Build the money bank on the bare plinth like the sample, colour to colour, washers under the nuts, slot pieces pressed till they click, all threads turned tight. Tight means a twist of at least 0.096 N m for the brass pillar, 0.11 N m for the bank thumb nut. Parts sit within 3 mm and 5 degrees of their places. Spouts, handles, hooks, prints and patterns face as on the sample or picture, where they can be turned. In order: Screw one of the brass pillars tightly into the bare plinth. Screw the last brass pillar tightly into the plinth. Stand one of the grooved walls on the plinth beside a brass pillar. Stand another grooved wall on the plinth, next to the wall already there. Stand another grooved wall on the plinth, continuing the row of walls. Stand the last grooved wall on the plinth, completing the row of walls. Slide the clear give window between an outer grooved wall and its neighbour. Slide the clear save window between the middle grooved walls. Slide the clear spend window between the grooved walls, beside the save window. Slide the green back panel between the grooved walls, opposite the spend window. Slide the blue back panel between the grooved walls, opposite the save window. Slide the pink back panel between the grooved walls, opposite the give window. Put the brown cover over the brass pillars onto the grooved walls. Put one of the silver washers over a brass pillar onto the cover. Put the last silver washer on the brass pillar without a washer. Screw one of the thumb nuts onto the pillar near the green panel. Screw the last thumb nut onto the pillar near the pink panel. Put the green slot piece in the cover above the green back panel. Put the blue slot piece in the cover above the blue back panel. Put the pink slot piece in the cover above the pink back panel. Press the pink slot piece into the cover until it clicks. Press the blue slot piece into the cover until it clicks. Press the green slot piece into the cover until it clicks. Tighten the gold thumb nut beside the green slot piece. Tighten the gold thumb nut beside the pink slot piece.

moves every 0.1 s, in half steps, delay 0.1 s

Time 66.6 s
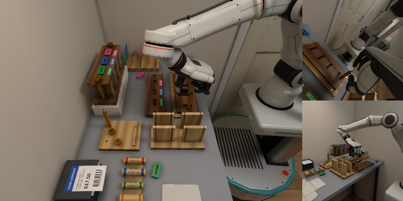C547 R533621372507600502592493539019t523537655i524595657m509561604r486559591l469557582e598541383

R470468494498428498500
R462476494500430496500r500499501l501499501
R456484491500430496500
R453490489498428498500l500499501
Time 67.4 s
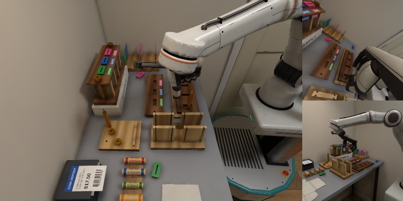C547 R514613368510599507507492599019t524537655i524595657m509562605r486557594l469556584e603540377

R447494487498430500500
R445494486498430498500
R445492486500428500500
R443494486500428502500
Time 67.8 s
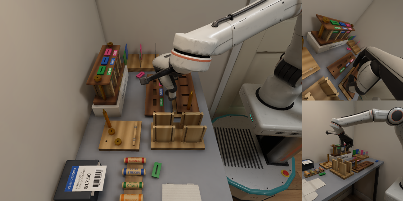C547 R502612365509599512455494589019t524537655i524595657m509562605r486557594l469556585e607537378

R441492486500428502500
R439492486502430500500
R435492486502428502500
R431492486500428502500
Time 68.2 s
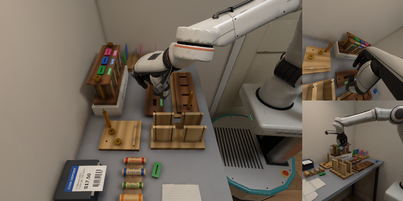C547 R486611361503598518412494546019t524537655i524595657m509562605r486557594l469556585e609536382

R429492487500430502500
R427492485500432502500
R425492485500436504500
R421494487498442506500
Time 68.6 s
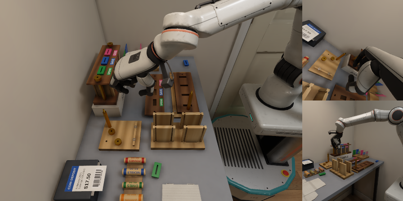C547 R469610357496598520400496496019t524537655i524595657m509562605r486557594l469556585e603538384

R419498487498446506500
R419510487498450504500
R417530487498454504500
R429548489498466504500
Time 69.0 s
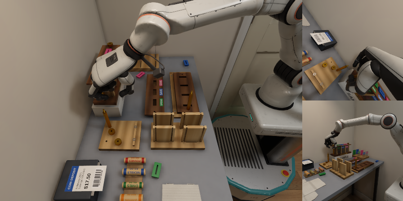C547 R453612353489598518407496463019t524537655i524595657m509562605r486557594l469556585e588549385

R456550493498480504500
R484538497496492504500
R498518502
R500504504498500504500
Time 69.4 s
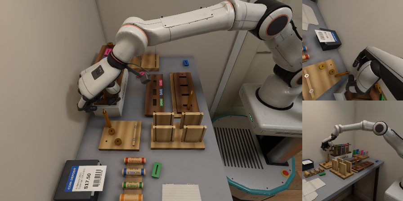C547 R444622352486598516413495450019t524538655i524595657m509562605r486557594l469556585e582555385

hold
hold
hold
hold
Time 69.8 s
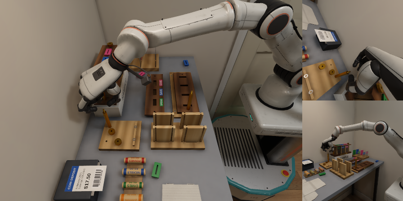C547 R444622352484598515413494450019t524537655i524595657m509562605r486557594l469556585e582555385

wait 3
R502510500t501505500i501495500
R502522500
R500538502i501494500
R500540502t500502500i500494500
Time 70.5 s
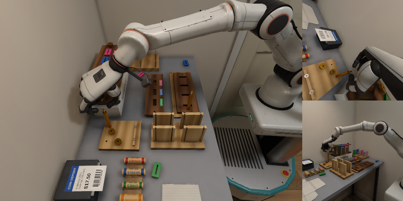C547 R444626352484598515413494450013t524542655i525591657m509562605r486557594l469556585e582555385

R502536502i500494500
R504522502t500502500i500494500
Rt500503500i501494500
R502500502t500504500i501494500
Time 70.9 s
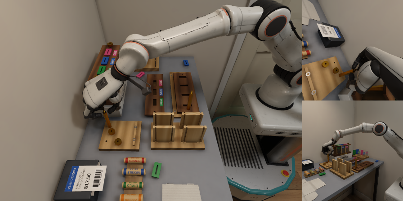C547 R444633352485598515413494451007t524544655i525584657m509562605r486557594l469556585e581556385

Rt500504500i501494500
Rt500504499i501494499
Rt500500499i500498499
Rt501504498i501495497m500500498r500500498l501500498
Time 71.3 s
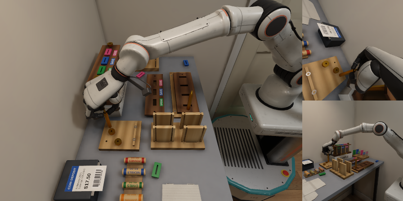C547 R444633352484598515413494451001t524547655i526579658m509562605r486557594l469556585e581556385

Rt501509496i501491494m500500495r500500496l501501496
R502496502t501512495i502489493r500500496
R502486502i502490494m500500495r500500496l501501496
R502474500t501512495i502489494m500500496r500500496l501501497
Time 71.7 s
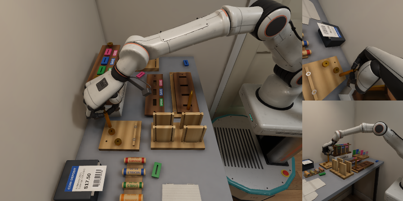C547 R444633352485598515413494450000t524548654i526578656m509562600r486557589l470557580e581556385

R502460500m500500496r500501496l501501497
R502450502i502489495m500500496r500501496l500501497
R502454502m500500496r500501496l500501497
R502464502m500500496r500501496l500501497
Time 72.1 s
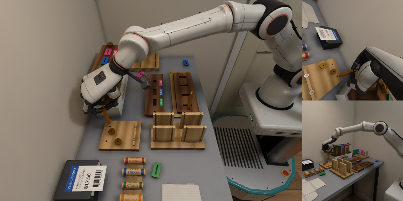C547 R444624352484598515413494451000t524548654i526578657m509562594r486558584l470558576e582555385

R504482502t502512495m500501496r500501497l500501497
hold
Rm500502498r499502498
hold
R502492502
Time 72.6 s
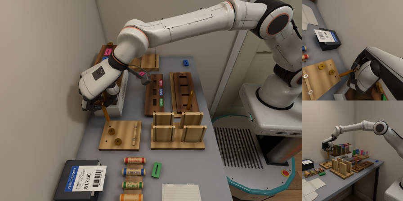C547 R444622352484598515413494450001t524549654i526578657m509564590r486559580l469559573e582555385

R506472504500496500500m500500499r500502499l500500499
R511450509498490500500
R530432528498486500500
R551432547500484500500
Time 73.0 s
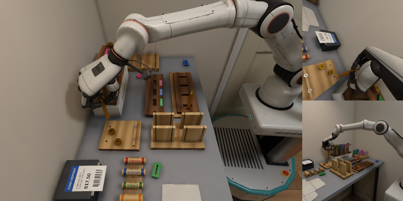C547 R445615353484598514416494446001t524549654i526578657m509564589r486561579l469559572e585551387

R568448563498482500500
R579472573498480498500
R583494578498480498500
R583506578498480498500
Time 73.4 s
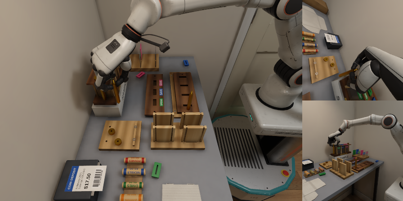C547 R462606369480598510426492434001t524549654i526578657m509564589r486561579l469559572e600539396

R585516580500480498500
R583520578500480496500
R583520576498480496500
R583520580498480496500
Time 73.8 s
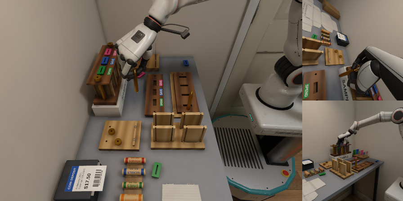C547 R479610386478597507437491423001t524549654i526578657m509564589r486561579l469559572e613532402

R583520578500480496500
R583522576500480496500
R581522575500480496500
R581522577500480494500
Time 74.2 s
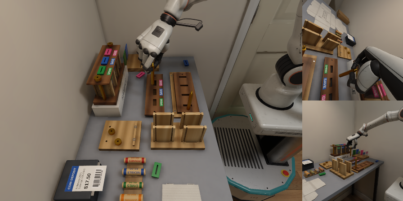C547 R497614403477597503449491414001t524549654i526578657m509564589r486561579l469559572e621530405

R583522578500480494500
R583522578500480496500
R583522578500480496500
R583522578500480494500
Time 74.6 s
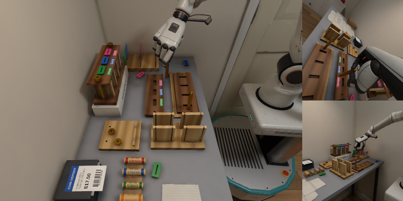C547 R512618418477597500461491408001t524549654i526578657m509564589r486561579l469559572e626529409

R579524573500482494500
R576528569500482494500
R559528554500486494500
R536528534500492494500
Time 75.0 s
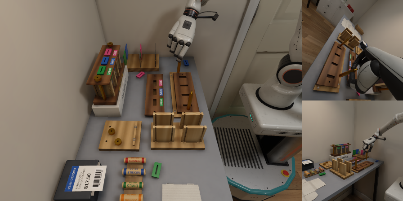C547 R528624434477597497474491404001t524549654i526578657m509564589r486561579l469559572e626529413

R519518515500496496500
hold
hold
hold
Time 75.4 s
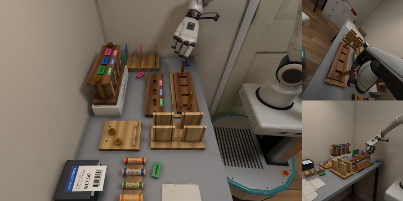C547 R531627437479598496476491403001t524549654i526578657m509564589r486561579l469559572e625530414

R502500500500500498500
hold
hold
hold
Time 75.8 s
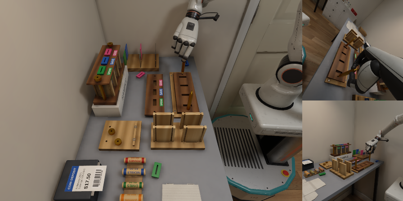C547 R531627437480598496476491403001t524549654i526578657m509564589r486561579l469559572e625530414

Rt503512496
hold
hold
hold
hold
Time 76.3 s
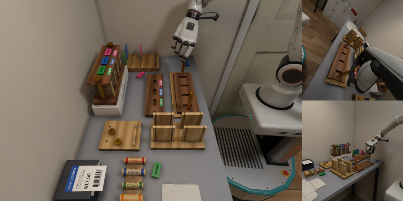C547 R531627437480598496476491403001t525549655i526578657m509564589r486561579l469559572e625530414

hold
hold
hold
R500498498
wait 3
R502504500
R500508500
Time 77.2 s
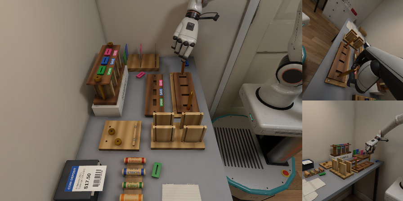C547 R531627436480598496476491403001t525549655i526578657m509564589r486561579l469559572e625530414

R500510500
R502510500
R502510500
R502508500
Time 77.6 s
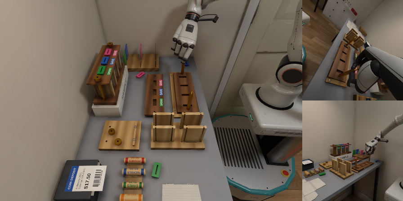C547 R531630437480598496476491403001t525549655i526578657m509564589r486561579l469559572e624530415

hold
hold
hold
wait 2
R500500500500512500500
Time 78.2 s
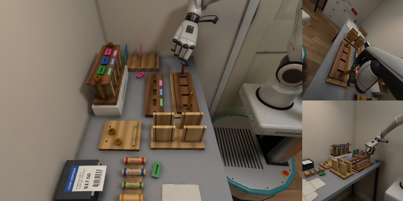C547 R531631437480598496476491403001t525549654i526578657m509564589r486561579l469559572e624530415

R502500500500528500500
R502500500500548502500
R502500500500562502500
R502500500500574502500
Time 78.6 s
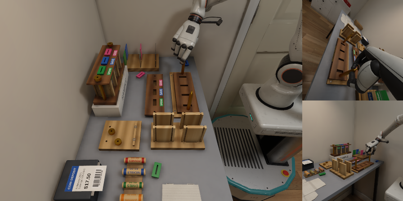C547 R531631437480598501451491413001t525549654i526578657m509564589r486561579l469559572e633527408

R502500500500582502500
R502500500502574502500
R502500500502560502500
R504500500502552502500
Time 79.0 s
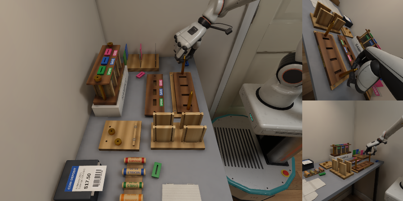C547 R532631438484598512412492453001t524549654i526578657m509564589r486561579l469559572e647526397

R504500498502548500500
R502500498502540500500
R502500498502530502500
R502500498502524502500
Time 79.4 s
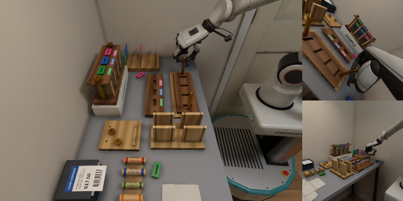C547 R532631439490598517402492484001t524549654i526578657m509564589r486561579l469559572e655526394

R502500498502522500500
R502502498502522500500
R502502500500524500500
R504500500500522500500
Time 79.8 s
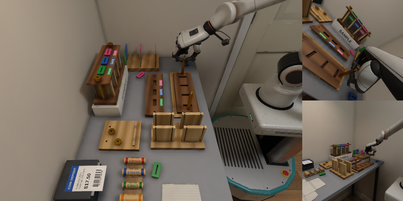C547 R532631439492598519400492502001t524549654i526578657m509564589r486561579l469559572e657527393

R504502498502522500500
R502502500502524500500
R502500500500524500500
R502500500500524498500
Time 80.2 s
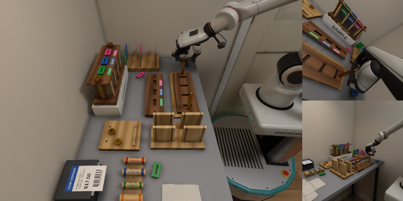C547 R533631439496598520402492520000t524549654i526578657m509564589r486561579l469559572e659527394

R502502500502524498500
R502500500502524500500
R502500500502526500500
R502500500502526500500
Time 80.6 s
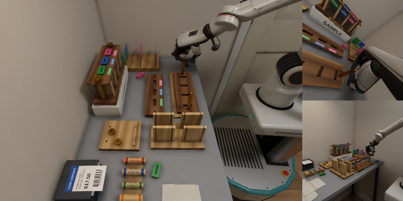C547 R533631439499598520408492537001t524549655i526578657m509564589r486561579l469559572e658527395

R502500500502526500500
R502500500500532498500
R502500500500554498500
R504500500502574498500
